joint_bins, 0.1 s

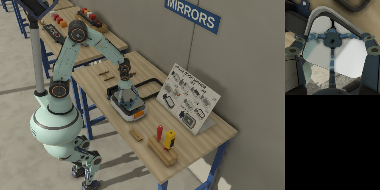R joints 26 11 121 6 40 62, 342 -170 100, 0 0 -100, -4 -100 0, 142, tips 0 -77 147, 75 41 144, -73 40 145. Torso joints 258. Base. Camera -393 -1263 1241, 48 59 -65, 79 -61 2

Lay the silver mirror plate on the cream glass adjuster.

128 128 128 128 128 128 237 128 128 128 127 128 127 128 128 128 128 128 128 128
